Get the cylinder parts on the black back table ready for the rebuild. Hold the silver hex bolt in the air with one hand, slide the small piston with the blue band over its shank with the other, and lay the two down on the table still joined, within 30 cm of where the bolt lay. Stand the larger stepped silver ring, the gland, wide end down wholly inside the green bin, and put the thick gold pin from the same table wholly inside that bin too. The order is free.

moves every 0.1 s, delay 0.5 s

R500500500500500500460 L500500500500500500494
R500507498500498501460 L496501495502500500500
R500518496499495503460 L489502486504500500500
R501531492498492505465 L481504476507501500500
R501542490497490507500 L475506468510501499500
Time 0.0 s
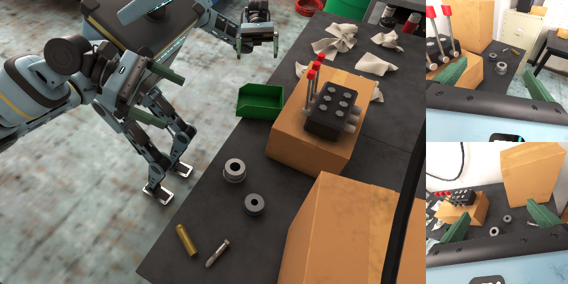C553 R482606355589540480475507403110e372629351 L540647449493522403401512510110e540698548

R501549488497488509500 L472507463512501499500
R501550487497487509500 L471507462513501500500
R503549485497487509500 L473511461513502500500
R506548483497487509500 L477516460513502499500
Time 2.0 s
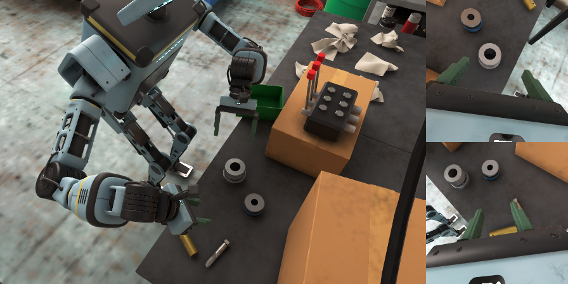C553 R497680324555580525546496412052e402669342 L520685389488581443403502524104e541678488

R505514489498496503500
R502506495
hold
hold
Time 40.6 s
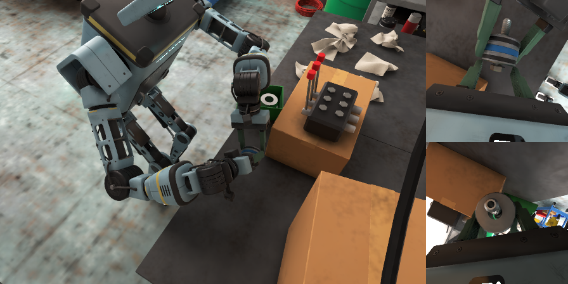C553 R535690379561545565426560529063e433700360 L535690384514590458409529531056e541664480

R491498486503504506500 L501455510500500500540
R487498478505506509500 L500463506500500500540
R484499472506508512500 L500475504500500500540
R484498469506509513500 L500487502500500500531
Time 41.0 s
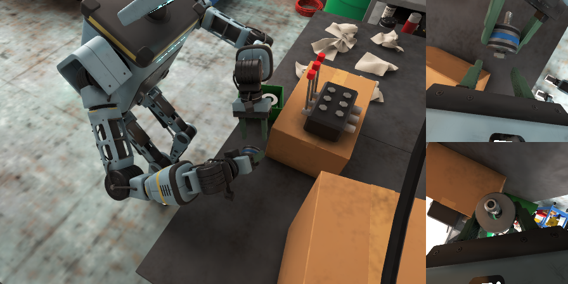C553 R535690379561545565426560529063e433700360 L537679392514589457409529531056e545660485

R486500469506508513500
R490502470506508513500
R495505470506509514500e504490494
R501509471506509514500
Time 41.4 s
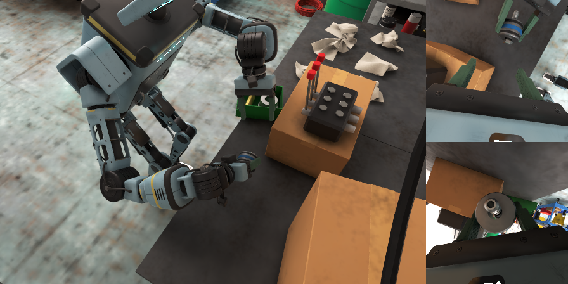C553 R530690372561548563422550537063e431698358 L537664396514589457409529531086e546652485

R506512472505509513500
R508519474505508512500
R508525477505507511500
R505526486503505507500
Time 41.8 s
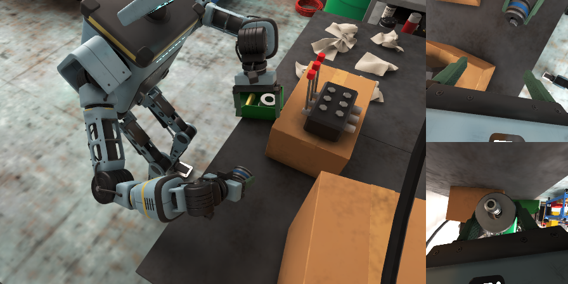C553 R525692359558555560419529551063e427693353 L537662396514589457409529531110e546650485

R501523495
R499518501
R499511501
R499503500
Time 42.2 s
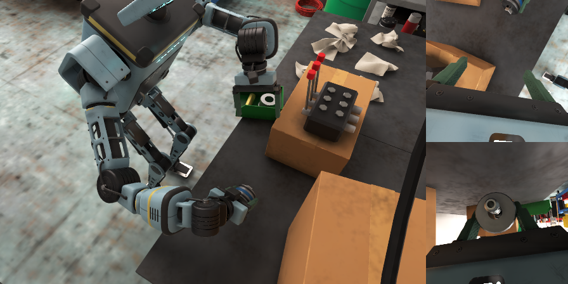C553 R528700347554561558423508563063e433689352 L537662396514589457409529531110e546650485

R499499500
hold
hold
R499498500
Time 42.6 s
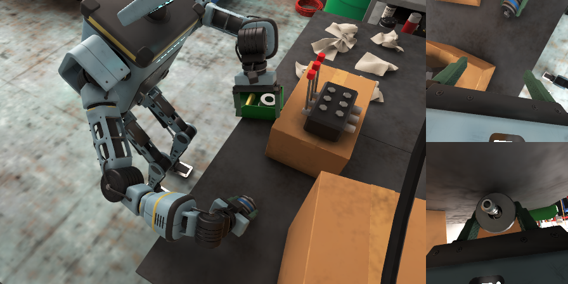C553 R529710344553562558424504565063e435690353 L537662396514589457409529531110e546650485

hold
hold
hold
R500500500500500500527
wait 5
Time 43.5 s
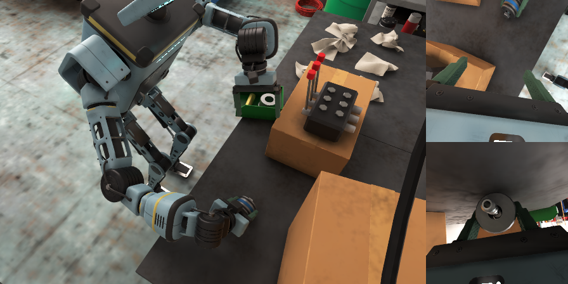C553 R529710344553562557424504565063e435690353 L537662396514589457409529531110e546650485

hold
hold
R498497498
R493488492
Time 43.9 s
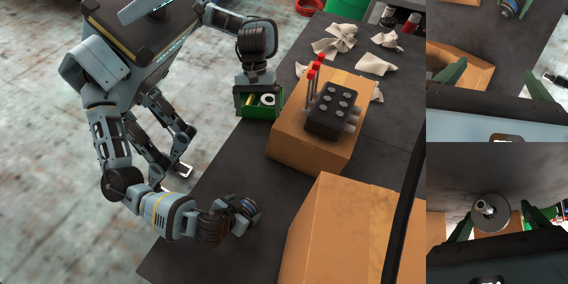C553 R529710344553562557424504565090e435690353 L537662396514589457409529531110e546650485

R488477485
R482468480
R479463478
R479460480
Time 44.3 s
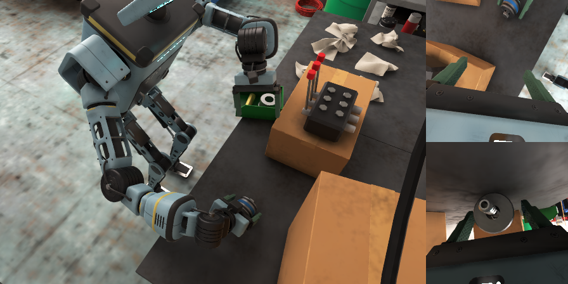C553 R529710344553562557424504565090e435690353 L537662396514589457409529531110e546650485

R482463483
R486472487
R491482492
R496491497
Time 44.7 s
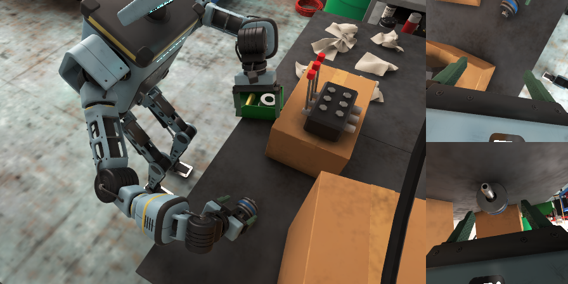C553 R521697336553562557425505565090e432684349 L537662396514589457409529531110e546650485

hold
hold
hold
hold
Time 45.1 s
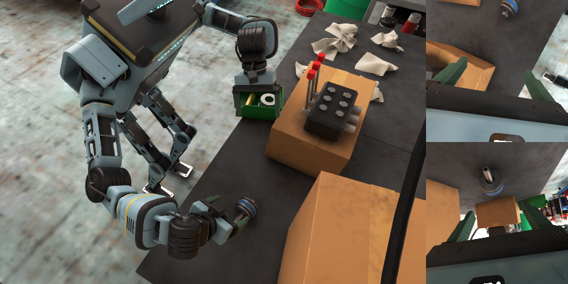C553 R515685331553562557424505565090e430678346 L537662396514589457409529531110e546650485

R501501500
hold
R501501499
hold
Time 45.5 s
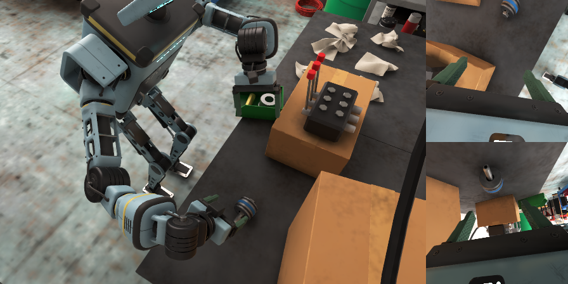C553 R514684331553562557424505565090e429677345 L537662396514589457409529531110e546650485

hold
hold
hold
hold
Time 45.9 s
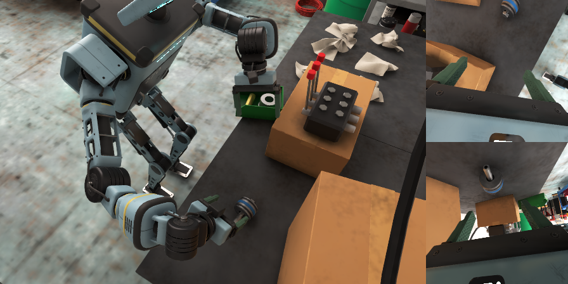C553 R515684331553562557424504565090e430677345 L537662396514589457409529531110e546650485

hold
hold
hold
hold
